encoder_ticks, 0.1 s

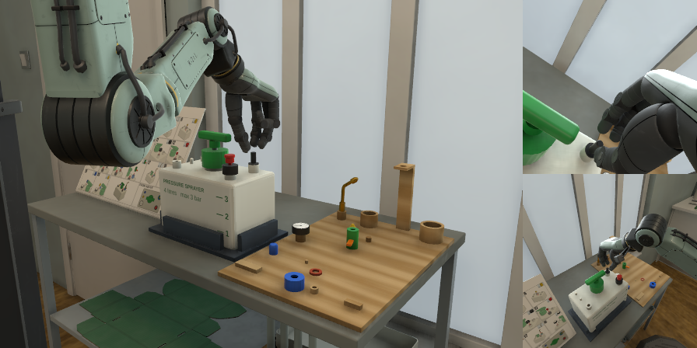R joints -80 -1 116 -18 -76 26, 209 483 217, 5 10 -99, 60 79 11, 17, tips 20 39 148, 31 74 150, 8 74 149, -13 49 79. Torso joints 813. Base. Camera 301 -458 385, -7 97 -24, 100 7 -1
1132,2038,3371,1839,1182,2346,17,20,39,148,31,74,150,8,74,149,-13,49,79,813,0,0,2048

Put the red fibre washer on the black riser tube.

1133,2056,3408,1844,1130,2329,18,19,38,148,31,75,150,8,74,149,-13,49,79,813,0,0,2048
